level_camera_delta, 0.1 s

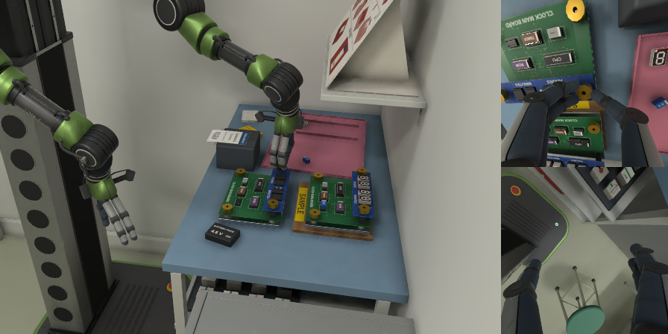R -315 721 917, 23 96 -17, 60 -28 -75, 126, tips 0 -75 146, 12 74 147, -12 74 147. L 93 628 1086, -7 99 -15, 40 16 90, 16, tips 0 18 145, 12 -16 147, -12 -15 146. Base. Camera 1503, 1 51 86, 100 -2 0

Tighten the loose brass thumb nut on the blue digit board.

R500500500i500500500m500500500 L501500500500568500485t500490496i500508497m500504499 B500500500
